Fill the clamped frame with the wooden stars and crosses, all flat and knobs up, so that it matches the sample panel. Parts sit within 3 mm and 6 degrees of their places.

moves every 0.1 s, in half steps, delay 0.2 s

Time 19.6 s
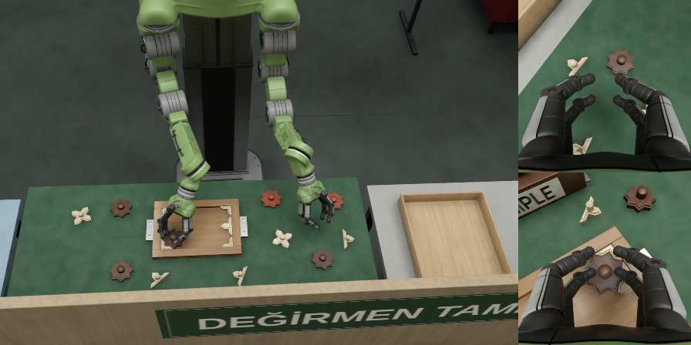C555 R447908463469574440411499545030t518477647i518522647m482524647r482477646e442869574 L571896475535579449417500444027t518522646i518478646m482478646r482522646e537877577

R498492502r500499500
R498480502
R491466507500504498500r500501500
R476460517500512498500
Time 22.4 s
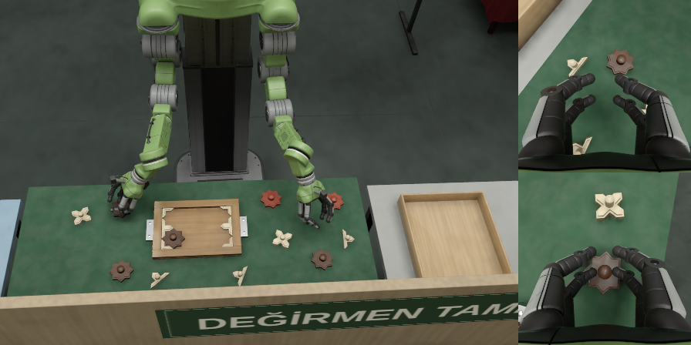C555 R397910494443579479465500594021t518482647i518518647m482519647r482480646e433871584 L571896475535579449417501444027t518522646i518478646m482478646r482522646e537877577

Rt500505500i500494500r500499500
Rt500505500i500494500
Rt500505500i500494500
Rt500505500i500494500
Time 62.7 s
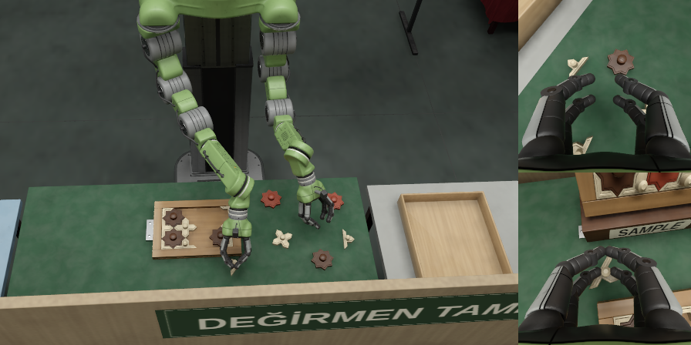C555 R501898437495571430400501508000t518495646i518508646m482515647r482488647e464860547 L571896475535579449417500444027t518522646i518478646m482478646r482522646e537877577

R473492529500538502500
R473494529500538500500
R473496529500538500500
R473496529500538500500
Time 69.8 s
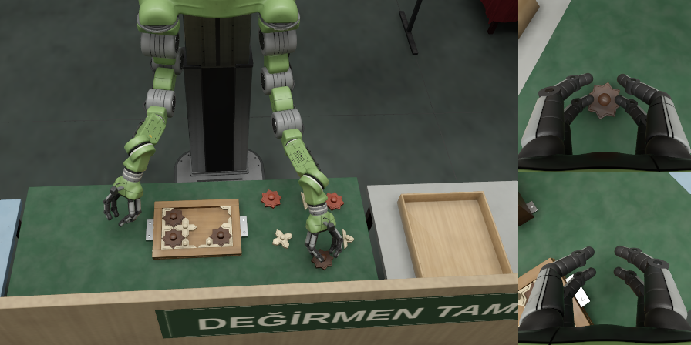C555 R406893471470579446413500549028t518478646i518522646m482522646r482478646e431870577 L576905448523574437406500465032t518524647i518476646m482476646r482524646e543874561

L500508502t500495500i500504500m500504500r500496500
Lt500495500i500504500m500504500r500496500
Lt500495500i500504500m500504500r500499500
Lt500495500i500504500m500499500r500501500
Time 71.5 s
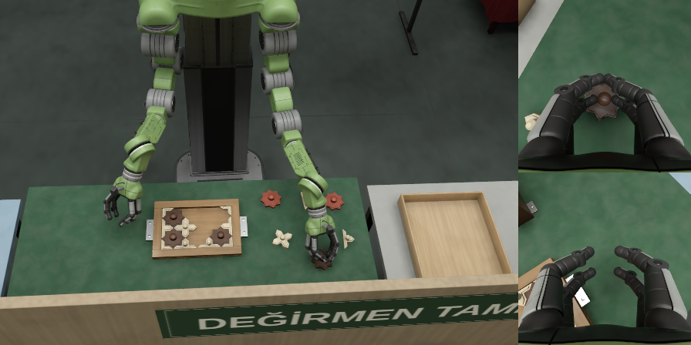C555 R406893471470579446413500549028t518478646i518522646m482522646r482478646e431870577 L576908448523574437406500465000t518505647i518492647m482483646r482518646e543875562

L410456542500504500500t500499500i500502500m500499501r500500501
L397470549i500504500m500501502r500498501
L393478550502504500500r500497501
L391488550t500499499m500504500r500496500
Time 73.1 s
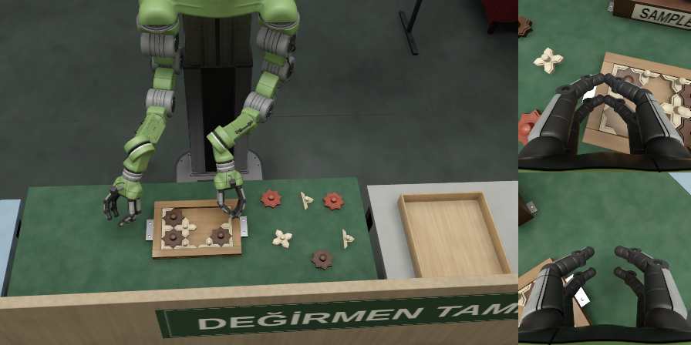C555 R406893471470579446413500549028t518478646i518522646m482522646r482478646e431870577 L496897482519574436404500472000t518505647i518493647m482493646r482506646e518880585

L491502507
L500500502
Lt500496498m500504498
L504498504t500497498i500506497
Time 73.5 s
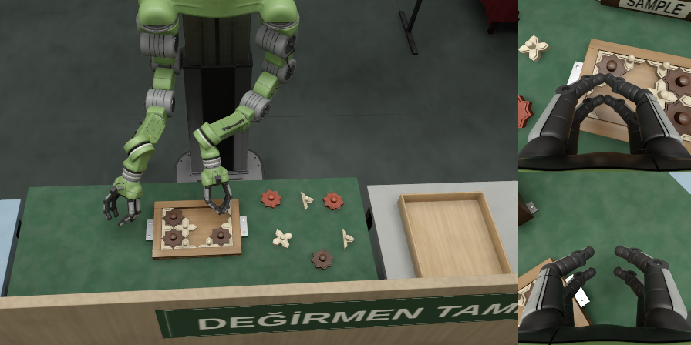C555 R406893471470579446413500549028t518478646i518522646m482522646r482478646e431870577 L487899486519574436404501473000t518506647i518493647m482493646r482506646e516880586

L523490508500492502500t500502498i500500498m500500499r500501499
L547486511500482502500t500511499i500490499m500491500r500509500
L576486518502472500500t500516500i500484500m500486501r500515501
L597490524502464500500i500485501m500487501
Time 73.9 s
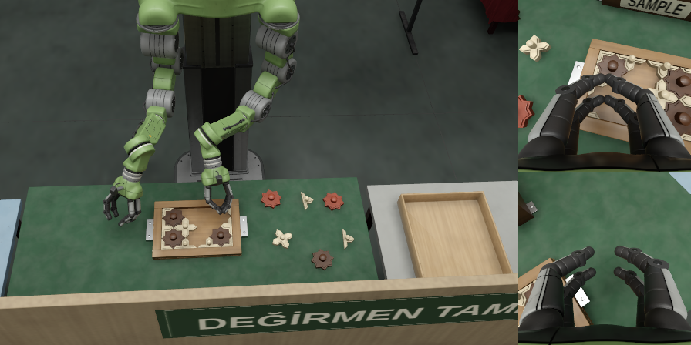C555 R406893471470579446413500549028t518478646i518522646m482522646r482478646e431870577 L489899486519574436404500471000t518507647i518494647m482493646r482506646e516880587

L605494525502460502500
L609498527502458502500i500497500
L611500526504460500500
L611504526504460500500t500499500
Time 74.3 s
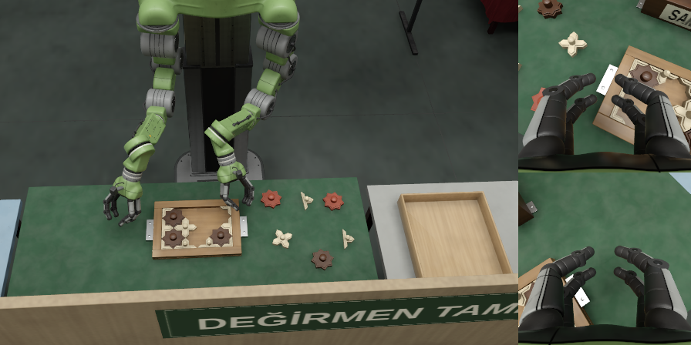C555 R406893471470579446413500549028t518478646i518522646m482522646r482478646e431870577 L507897491532575443413499450028t518522647i518478647m482480647r482520647e521880589

L611504526502460500500
L612508528502462500500i500501500
L612510528502464500500
L612514528502466500500
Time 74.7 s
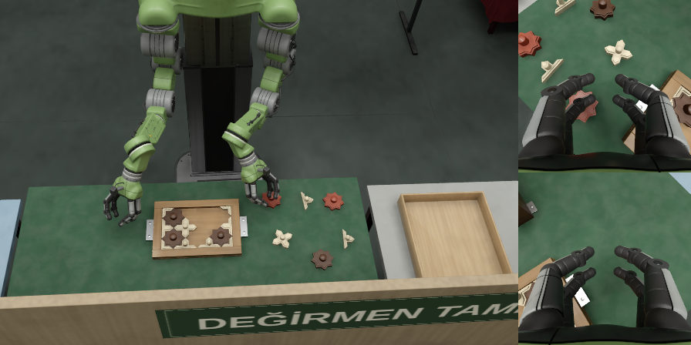C555 R406893471470579446413500549028t518478646i518522646m482522646r482478646e431870577 L530897497546577455431499428028t518522647i518478647m482478647r482521647e525880592

L610518529502468500500
L605522527500472500500
L587524521500480500500
L564524517
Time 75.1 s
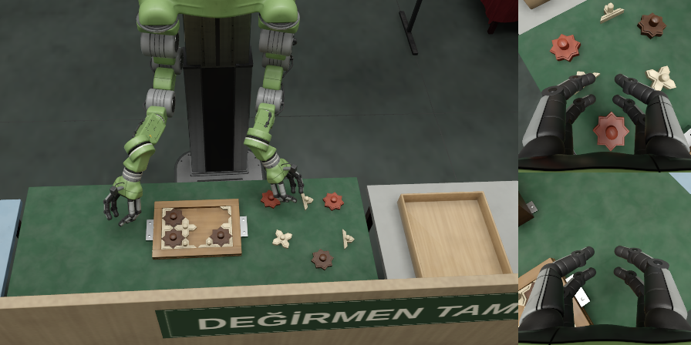C555 R406893471470579446413500549028t518478646i518522646m482522646r482478646e431870577 L553901503554578468450500414027t518522647i518479647m482478647r482521647e529881594

L533512511500496500500
L511504505
hold
hold
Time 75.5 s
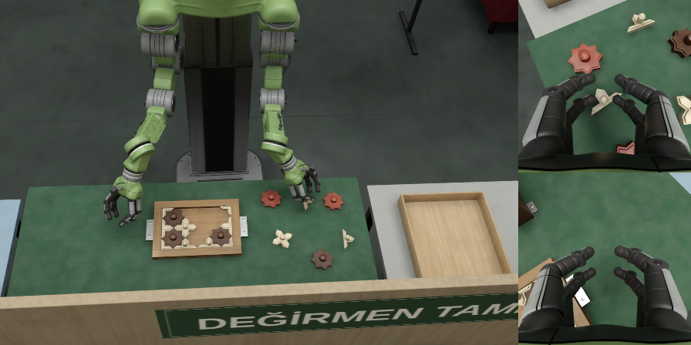C555 R406893471470579446413500549028t518478646i518522646m482522646r482478646e431870577 L567905507556578473458499409027t518522647i518479647m482478647r482521647e532883596

L500500502
hold
L500506502t500495500i500505500m500506500r500494500
L498518502
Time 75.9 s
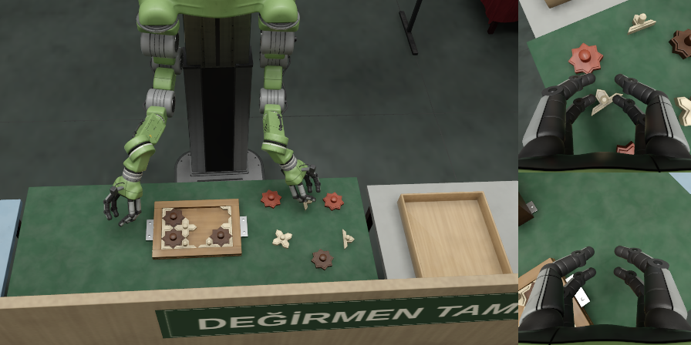C555 R406893471470579446413500549028t518478646i518522646m482522646r482478646e431870577 L567905507556578474458500409027t518522647i518479647m482478647r482521647e532883596

L498524502t500495500i500505500m500506500r500494500
L500520502t500495500i500505500m500506500r500493500
L500512502t500495500i500505500m500506500r500494500
L500504502500500498500t500495500i500505500m500501499r500498499
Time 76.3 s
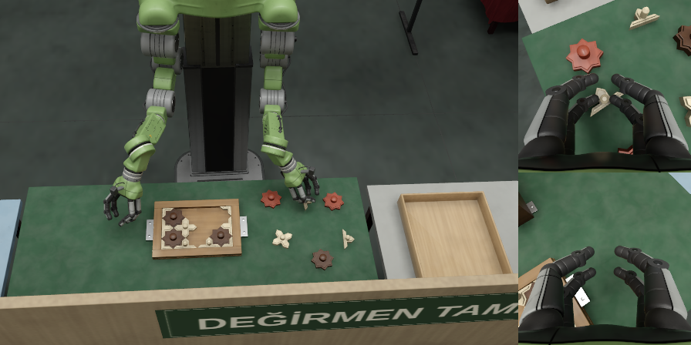C555 R406893471470579446413500549028t518478646i518522646m482522646r482478646e431870577 L566909507556578474458500409016t518516647i518484647m482484647r482515647e532884597

Lt500495500i500505500m500501499
Lt500495500i500505500
Lt500495500i500505500
Lt500495500i500506500
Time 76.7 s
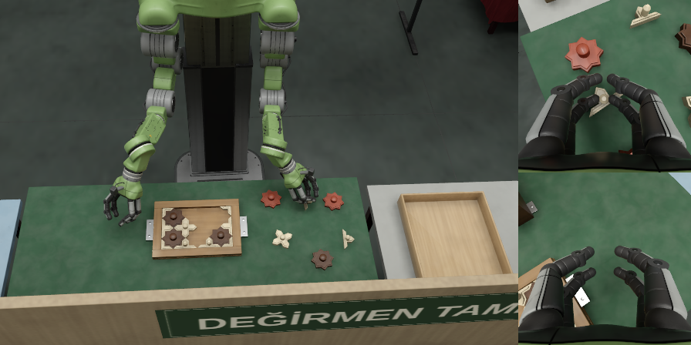C555 R406893471470579446413500549028t518478646i518522646m482522646r482478646e431870577 L566910507557578474458500409004t518510647i518490647m482485647r482514647e531885597

Lt500498499i500504498m500506498r500494498
Lt500495497i500509495m500512496r500489496
Lt500499498i500504497m500506498r500494498
Li500503498
L500494502
L500486502t500498499
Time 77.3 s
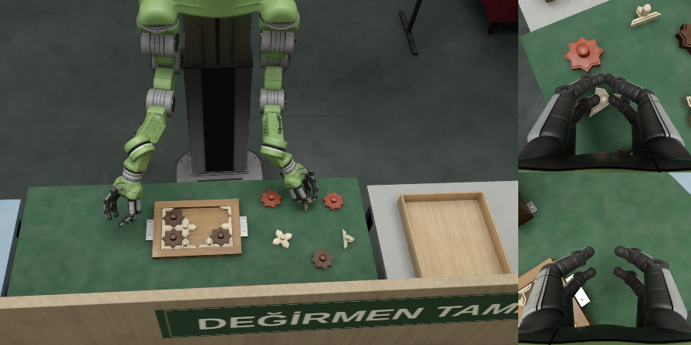C555 R406893471470579446413500549028t518478646i518522646m482522646r482478646e431870577 L566910507557578474458500409000t518506646i518494646m482486647r482513647e531885597

L492472501500504500500
L478456498500512500500
L457450496500524500500
L439456494500534500500
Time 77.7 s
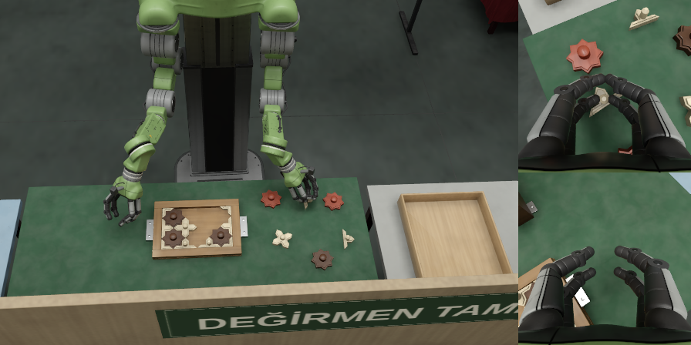C555 R406893471470579446413500549028t518478646i518522646m482522646r482478646e431870577 L566907507557578473457500410000t518507646i518494646m482486647r482513647e531884597

L429468493500538500500
L427478492500538502500
L425484490500540502500
L425486490500540500500
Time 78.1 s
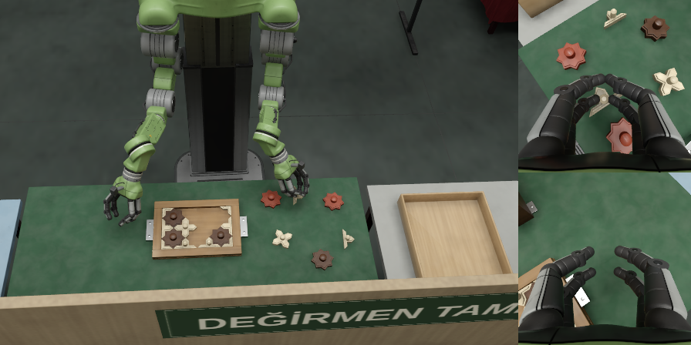C555 R406893471470579446413500549028t518478646i518522646m482522646r482478646e431870577 L554899505550578462439500421000t518507646i518494646m482486647r482513647e530882599

L423490492500540500500
L423492492500540502500
L423494492500540502500
L421494492498540502500
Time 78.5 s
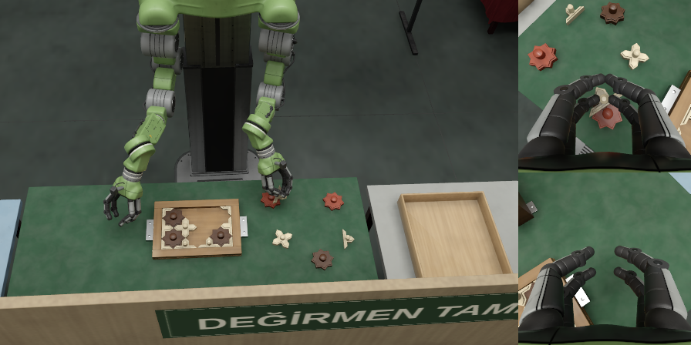C555 R406893471470579446413500549028t518478646i518522646m482522646r482478646e431870577 L538896502538578450419501441000t518507646i518494646m482486647r482513647e530882601

L421496492498542500500
L421496492500542500500
L419498491500540502500
L417498491500540502500
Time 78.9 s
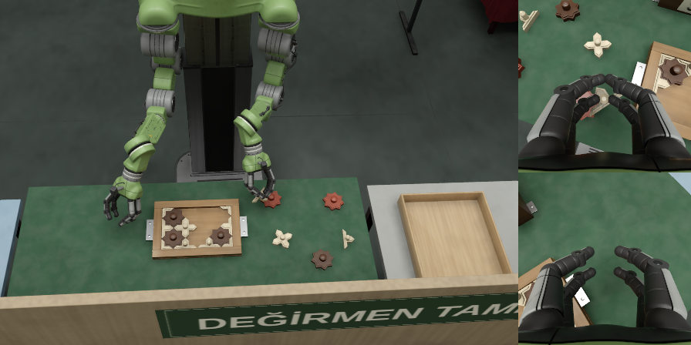C555 R406893471470579446413500549028t518478646i518522646m482522646r482478646e431870577 L521895500521578441406500466000t518507646i518494646m482486647r482513647e529882601

L417500491500540502500
L415500491500542502500
L413502491498542502500
L411504491498540502500
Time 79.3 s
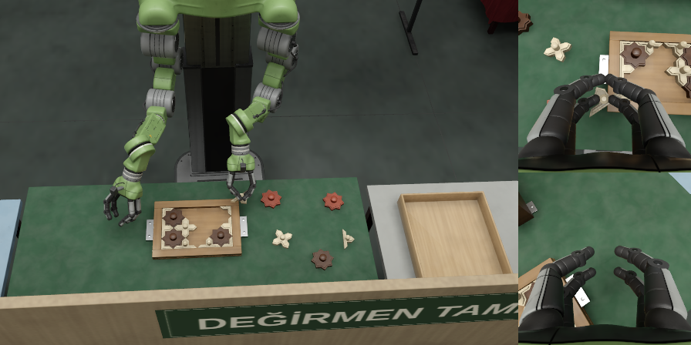C555 R406893471470579446413500549028t518478646i518522646m482522646r482478646e431870577 L503895497504578438400501494000t518507646i518494646m482486647r482513647e527882599

L407506492500540502500
L402506490500540500500
L396510491500540500500
L394510489498536502500
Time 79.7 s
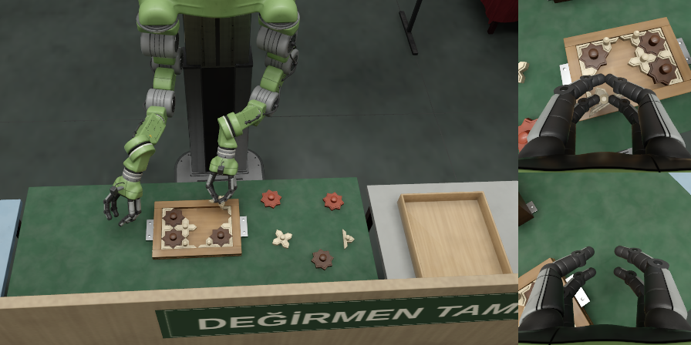C555 R406893471470579446413500549028t518478646i518522646m482522646r482478646e431870577 L484896494486578439403500523000t518507646i518494646m482486647r482513647e524882594

L402512490500530502500
L421512492500520502500
L449508495
L480504500
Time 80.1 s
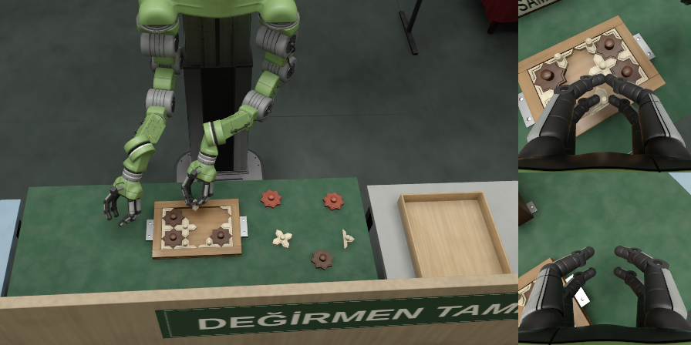C555 R406893471470579446413500549028t518478646i518522646m482522646r482478646e431870577 L462898491472578445412501547000t518507646i518494646m482486647r482513647e517880586

hold
hold
hold
hold
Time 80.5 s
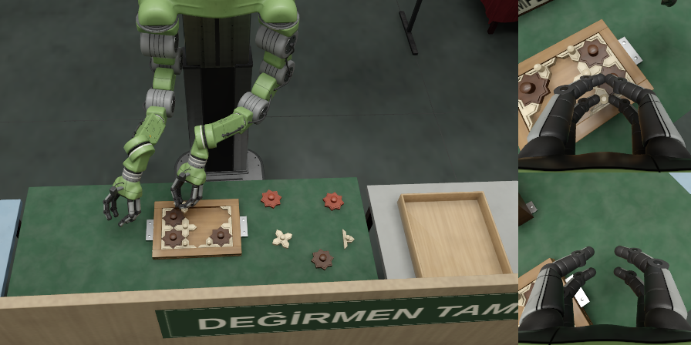C555 R406893471470579446413500549028t518478646i518522646m482522646r482478646e431870577 L455900491469578446413500550000t518507646i518494646m482486647r482513647e514880584

hold
L502498500
hold
hold
hold
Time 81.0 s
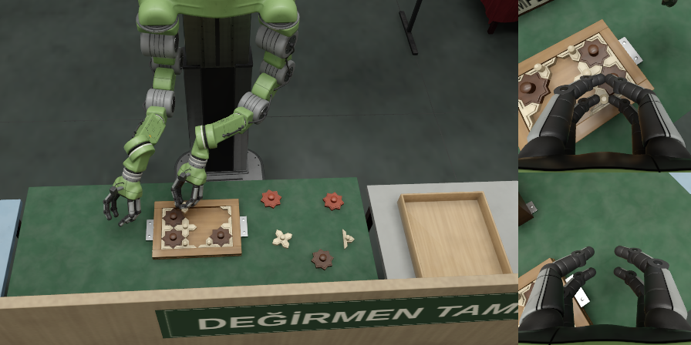C555 R406893471470579446413500549028t518478646i518522646m482522646r482478646e431870577 L455900490469578446413500550000t518507646i518494646m482486647r482513647e514880584

L500516502500502500500
L502530502
L502530502
L502520502
L500516504
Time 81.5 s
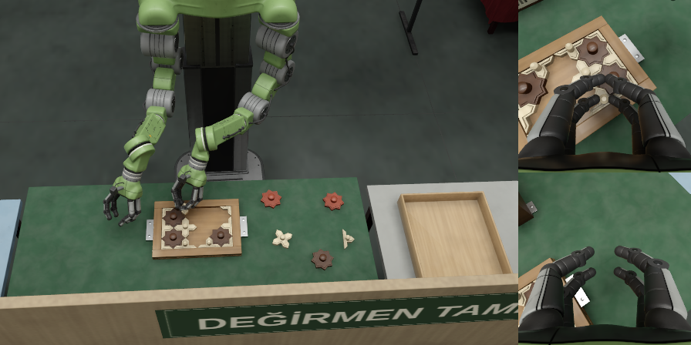C555 R406893471470579446413500549028t518478646i518522646m482522646r482478646e431870577 L455903490469578446414500551000t518507646i518494646m482486647r482513647e515881584

L500514504500498500500
L500510502
L500508502
hold
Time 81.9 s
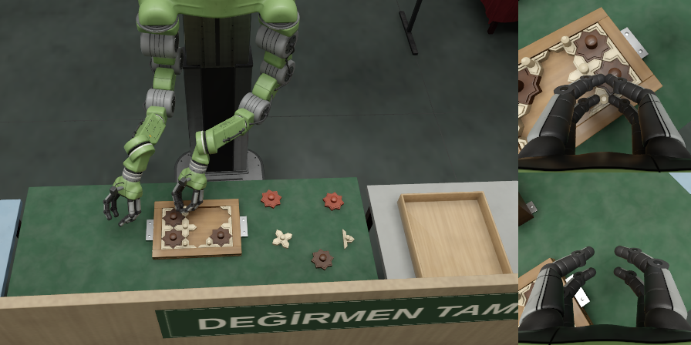C555 R406893471470579446413500549028t518478646i518522646m482522646r482478646e431870577 L455907490469578446414500550000t518507646i518494646m482486647r482513647e515882585

hold
hold
Lt500503500i500497500m500502499r500499499
Lt500512501i500488501m500495500r500506500
Lt500517501i500483501m500490500r500511500
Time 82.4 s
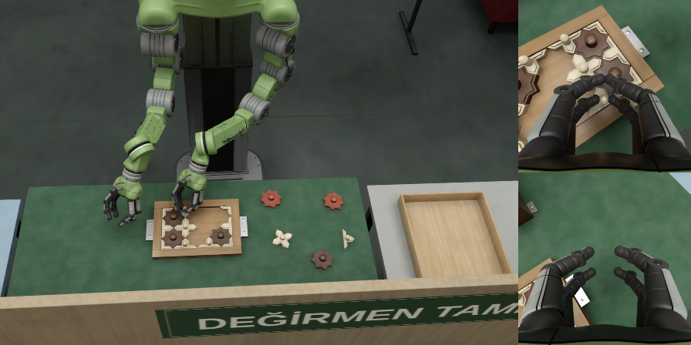C555 R406893471470579446413500549028t518478646i518522646m482522646r482478646e431870577 L455908490469578446413500550000t518507646i518494646m482485647r482513647e515883585

Lt500514501i500485501m500490500r500512501
Lr500512501
Lt500503500m500497500r500506500
Li500498500
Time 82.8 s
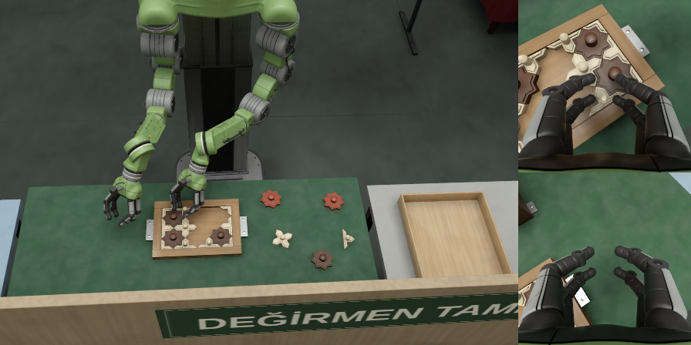C555 R406893471470579446413500549028t518478646i518522646m482522646r482478646e431870577 L455908491469578446413500550030t518524647i518478647m482476647r482523647e515883585

L500496502
L502484502
L506468499r500500501
L525458493498494500500r500499501
L548456483498486500500r500498500
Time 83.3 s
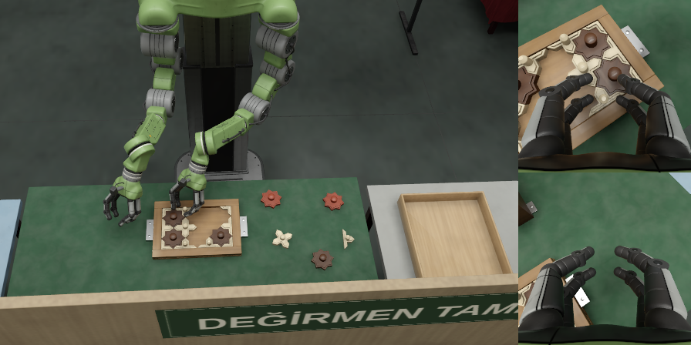C555 R406893471470579446413500549028t518478646i518522646m482522646r482478646e431870577 L455907490469578446413500550034t518525647i518475647m482475647r482527646e515882585

L576464474498478500500
L593472466498474502500
L603482463500472500500
L605486463498470500500
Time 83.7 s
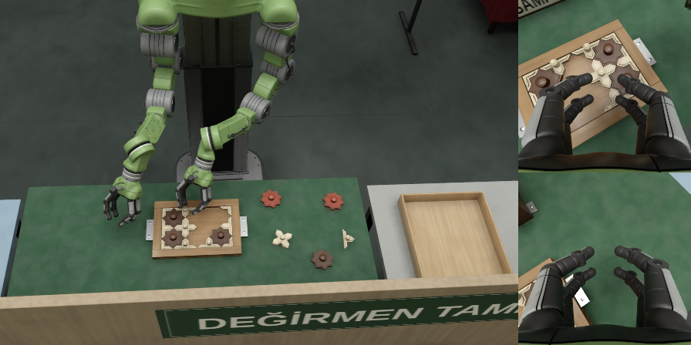C555 R406893471470579446413500549028t518478646i518522646m482522646r482478646e431870577 L464899487473578443409500542035t518525647i518475647m482475647r482525647e517881584

L605492463498470500500
L605494463498472500500
L605496463498472498500
L603498463498472498500
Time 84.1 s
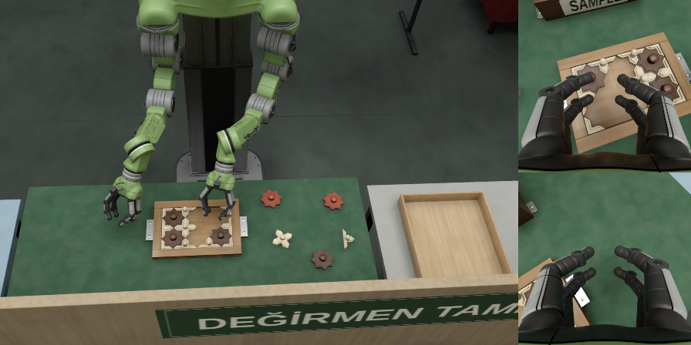C555 R406893471470579446413500549028t518478646i518522646m482522646r482478646e431870577 L486896479485577438403499523035t518525647i518475647m482475647r482525647e521880584

L603500463498472498500
L605502463498472500500
L605504463498472500500
L603502463498474498500
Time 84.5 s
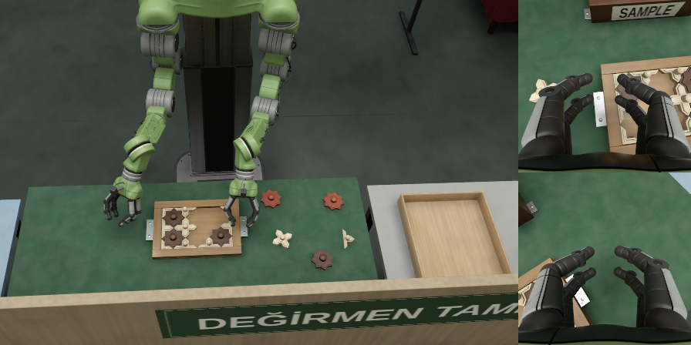C555 R406893471470579446413500549028t518478646i518522646m482522646r482478646e431870577 L508896472497576435400500504035t518525647i518475647m482475647r482525647e525880581

L603504465498474498500
L603506463498474498500
L603508463498476498500
L603508463498478498500
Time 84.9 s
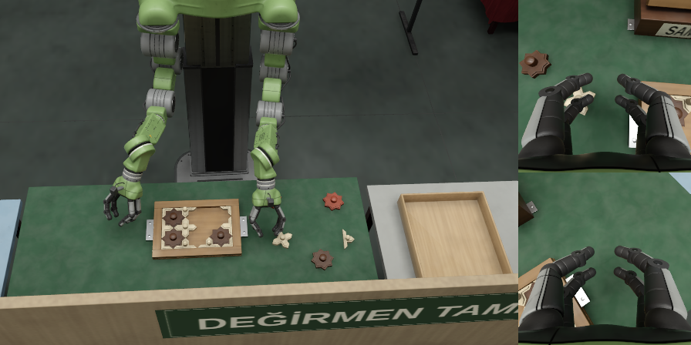C555 R406893471470579446413500549028t518478646i518522646m482522646r482478646e431870577 L530897464510576435401500485035t518525647i518475647m482475647r482525647e529879576

L603512465498478498500
L603514463498478498500
L601518463498482498500
L597520466498484498500
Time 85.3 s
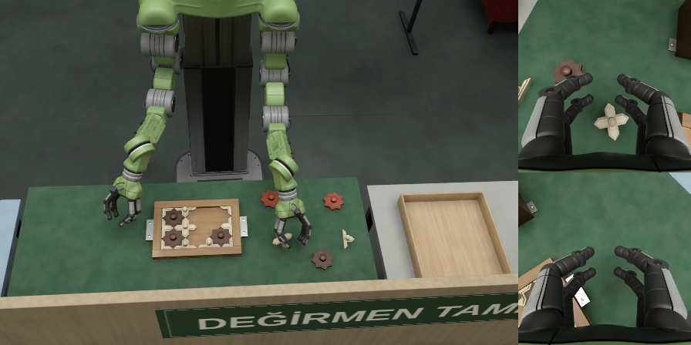C555 R406893471470579446413500549028t518478646i518522646m482522646r482478646e431870577 L552900456521575437405500469035t518525647i518475647m482475647r482525647e534877569

L580520473498490500500
L558516480498494500500
L531508491
hold
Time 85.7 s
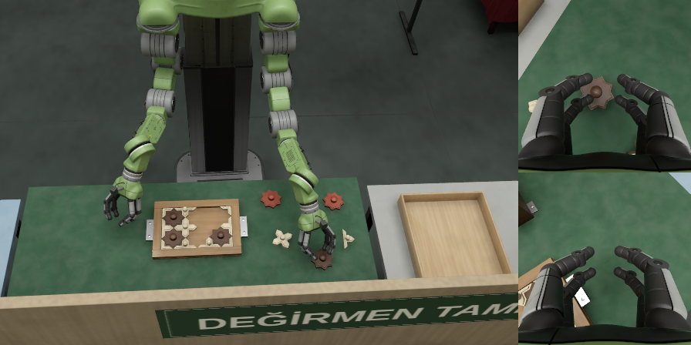C555 R406893471470579446413500549028t518478646i518522646m482522646r482478646e431870577 L572904450528575440409500458035t518525647i518475647m482475647r482525647e541875561

hold
hold
hold
hold
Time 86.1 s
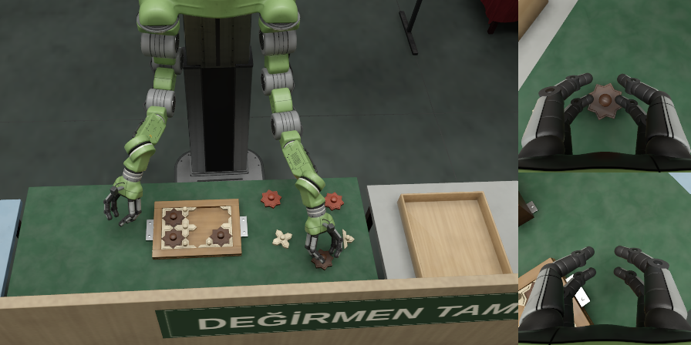C555 R406893471470579446413500549028t518478646i518522646m482522646r482478646e431870577 L576905448528575440410500457035t518525647i518475647m482475647r482525647e542874560

hold
L498498500
hold
L498498502
hold
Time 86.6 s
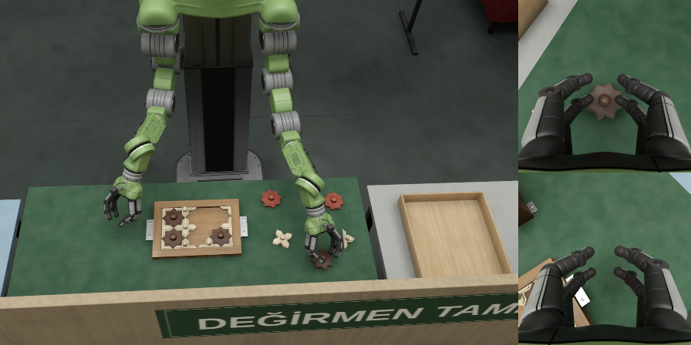C555 R406893471470579446413500549028t518478646i518522646m482522646r482478646e431870577 L576905448528575440410500457035t518525647i518475647m482475647r482525647e542874560

hold
L500510502t500494500i500506500m500505500r500495500
L500522502
L500524504t500494500m500505500r500495500
L500516504t500494500i500506500m500505500r500495500
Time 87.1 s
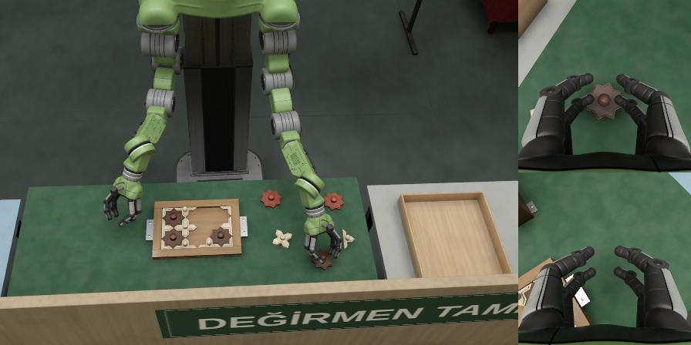C555 R406893471470579446413500549028t518478646i518522646m482522646r482478646e431870577 L576907448528575440410500457029t518522647i518477647m482477647r482523647e542874560

Lt500494500i500506500m500505500r500495500
L498502502t500494500i500506500m500505500r500495500
Lt500494500i500506500m500501500r500500499
Lt500494500i500506500r500500499
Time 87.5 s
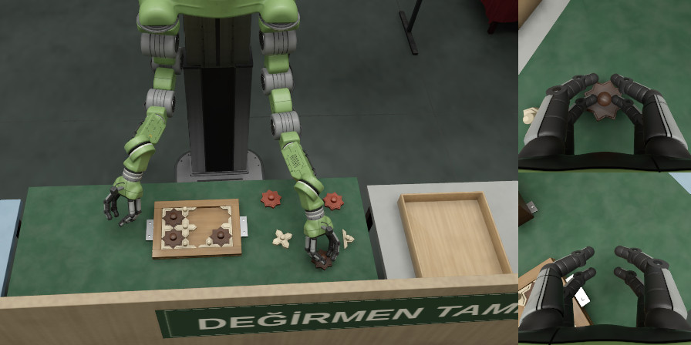C555 R406893471470579446413500549028t518478646i518522646m482522646r482478646e431870577 L576910448528574440410500457014t518515647i518484647m482482647r482518647e542876561

Lt500494500i500506500
L500500502t500494499i500506499
Li500506499r500501500
Lt500497499i500505498m500507498r500495499
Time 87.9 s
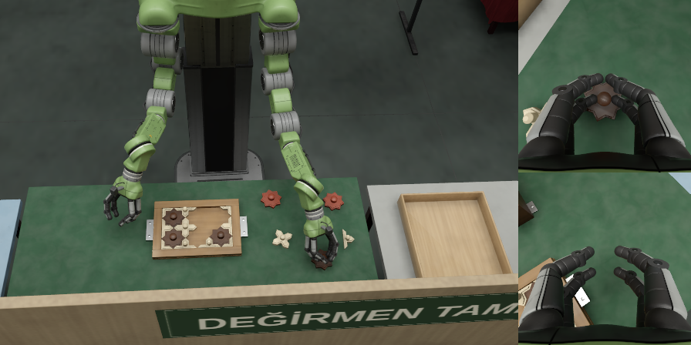C555 R406893471470579446413500549028t518478646i518522646m482522646r482478646e431870577 L576910448528574440410500457000t518507647i518491647m482481647r482519646e542876561

Lt500498499
hold
Lt500498498
L500498502
L500490502
L496480502
L483458508
L464444518
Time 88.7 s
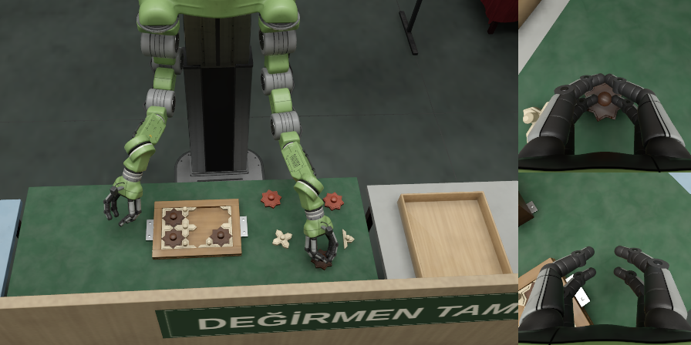C555 R406893471470579446413500549028t518478646i518522646m482522646r482478646e431870577 L576909448528575440410500457000t518506646i518493646m482483647r482519647e542875561

L435444531498502498500
L410456542500504500500
L397470549500504500500
L393478550500504500500
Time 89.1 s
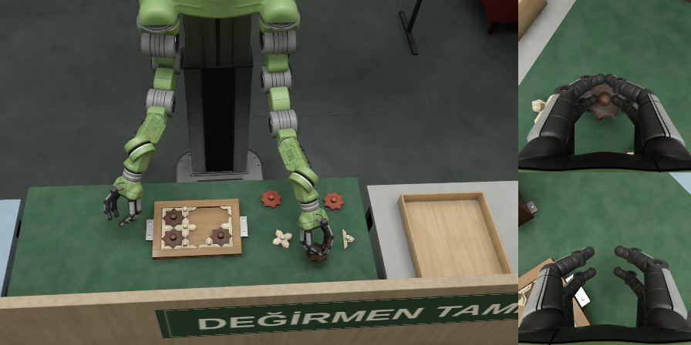C555 R406893471470579446413500549028t518478646i518522646m482522646r482478646e431870577 L569900451528574439409500458000t518506646i518493646m482483647r482519647e539875563

L393488550
L393490550502504500500i500503498
L391494550
L393498550
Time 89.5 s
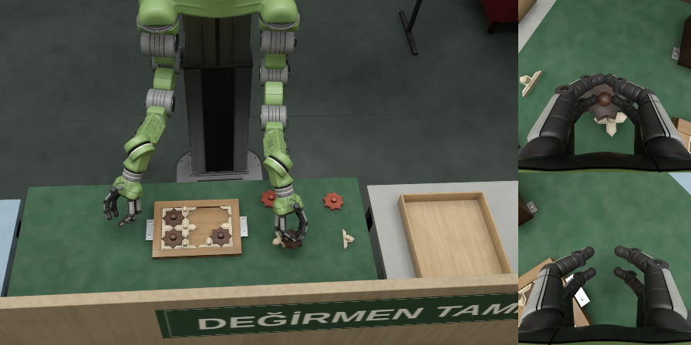C555 R406893471470579446413500549028t518478646i518522646m482522646r482478646e431870577 L547896461527574438408500460000t518506646i518493646m482483647r482519647e531878571

L393500550500502502500
L391504552500504502500
L391506550500504500500
L393508550
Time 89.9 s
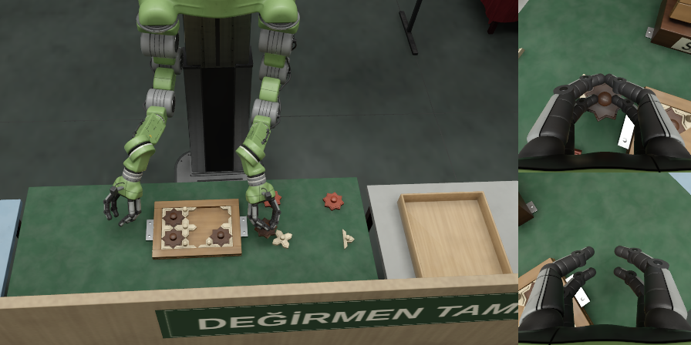C555 R406893471470579446413500549028t518478646i518522646m482522646r482478646e431870577 L527895469526574438408500462000t518506646i518493646m482483647r482519647e524880578

L395510549500502500500
L399512549
L416514541502502502500
L437512531502502502500
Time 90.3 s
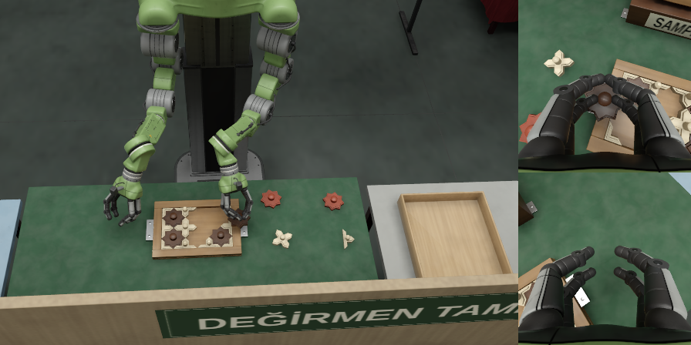C555 R406893471470579446413500549028t518478646i518522646m482522646r482478646e431870577 L502897480525574437407500464000t518506646i518493646m482483647r482519647e518881583

L468508517
L491502507
hold
hold
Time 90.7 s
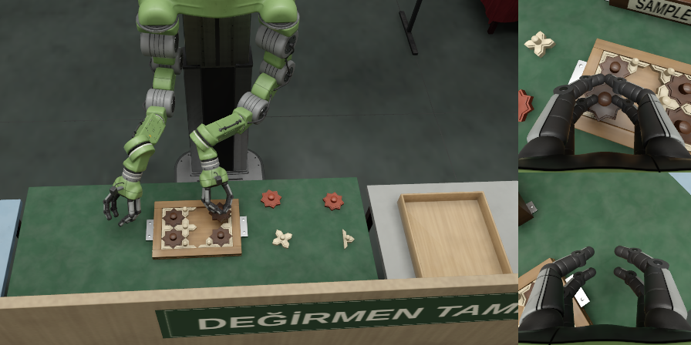C555 R406893471470579446413500549028t518478646i518522646m482522646r482478646e431870577 L488900486524574437407500464000t518506646i518493646m482483647r482519647e514881584

hold
hold
L502498502
hold
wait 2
